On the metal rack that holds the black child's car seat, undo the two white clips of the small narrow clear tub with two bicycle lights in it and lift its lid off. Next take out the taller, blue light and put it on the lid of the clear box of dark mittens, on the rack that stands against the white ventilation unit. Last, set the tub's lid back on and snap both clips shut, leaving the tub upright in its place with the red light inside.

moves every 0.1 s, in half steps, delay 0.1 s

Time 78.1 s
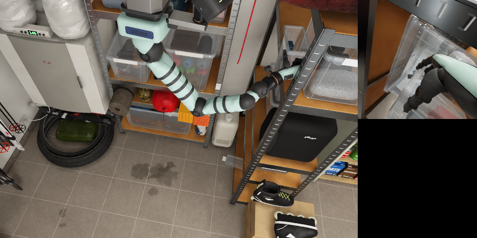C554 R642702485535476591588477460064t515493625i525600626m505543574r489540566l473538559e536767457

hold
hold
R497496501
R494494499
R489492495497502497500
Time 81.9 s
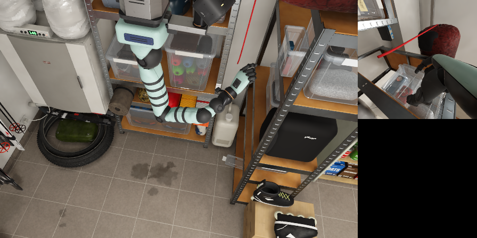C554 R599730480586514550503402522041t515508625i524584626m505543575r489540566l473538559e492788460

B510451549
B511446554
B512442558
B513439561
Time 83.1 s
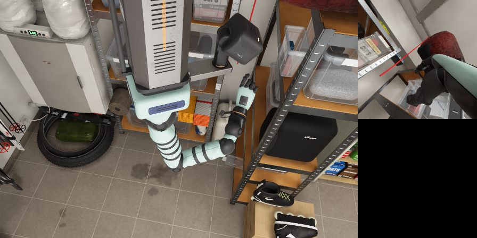C554 R591730463544514589491402520041t515508625i524584626m505543575r489540566l473538559e514788384

B513437563
B513440560
B512445556
B511450551
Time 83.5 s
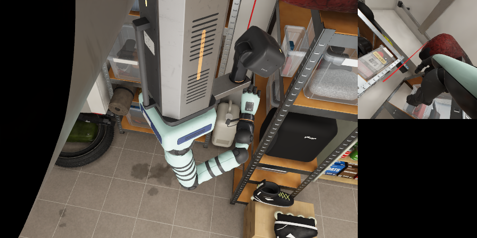C554 R590730457527514595487402518041t515508625i524584626m505543575r489540566l473538559e530788365

B509455545
B507460540
B506466534
B505473527
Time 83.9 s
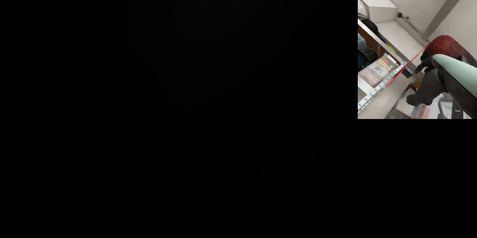C554 R590730453515514598485402516041t515508625i524584626m505543575r489540566l473538559e540788356

B504480520
B502486514
B501493507
hold
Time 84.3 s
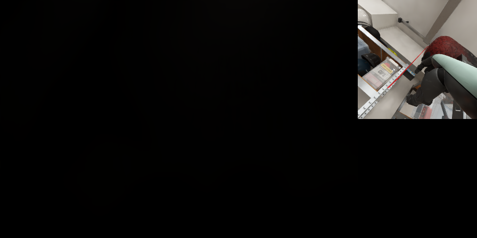C554 R591730450508514599484402515041t515508625i524584626m505543575r489540566l473538559e547788351

hold
hold
hold
R506498516501514503500
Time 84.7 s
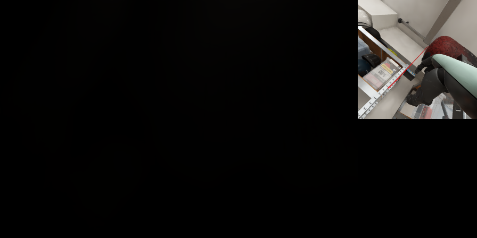C554 R591730451508514599484402515041t515508625i524584626m505543575r489540566l473538559e547788351

R512496533502528505500
R515496546502538505500
R521496551503544508500
R522498555503548508500
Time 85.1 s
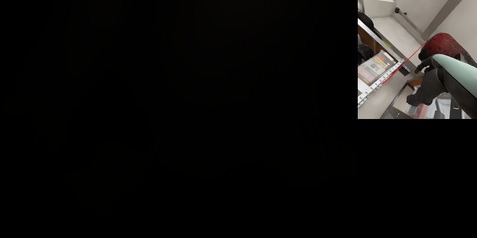C554 R594729457525513596490402516041t515508625i524584626m505543575r489540566l473538559e542789351

R522498555503550508500
R521496557503550508500
R523498558502550510500
R523498558502550510500
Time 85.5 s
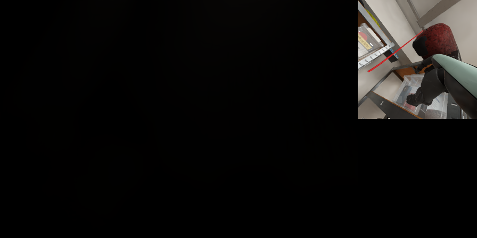C554 R601728470559514580503401515041t515508625i524584626m505543575r489540566l473538559e540788361

R521496557503548508500
R519496552501542507500
R515496541499534506500
R507498523500520504500
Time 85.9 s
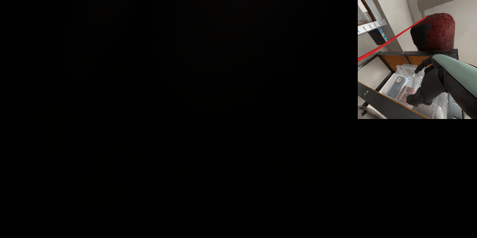C554 R606728479579516560512401511041t515508625i524584626m505543575r489540566l473538559e540783377

hold
R500502500500502500500
hold
hold
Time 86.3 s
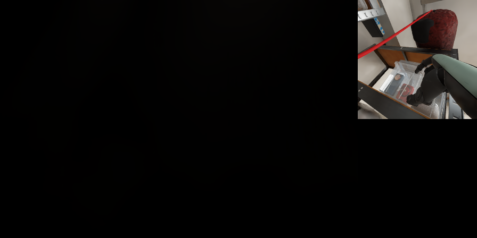C554 R607728482583517552515402509041t515508625i524584626m505543575r489540566l473538559e539780383

hold
R502482505486496492500
R506462511472492484500
R510450513464488478500
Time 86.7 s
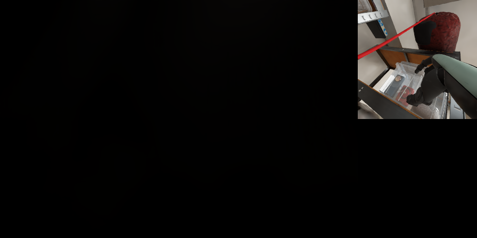C554 R607725483583518553510402516041t515508625i524584626m505543575r489540566l473538559e539780383

R507444514461486474500
R507442514461486474500
R506442516461486474500
R507442514459484473500
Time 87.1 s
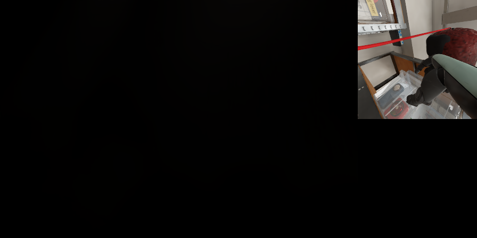C554 R609713486582518555490411544041t515508625i524584626m505543575r489540566l473538559e545779385

R507440514458484475500
R509442515458486475500
R512440518458486475500
R526434531458490486500
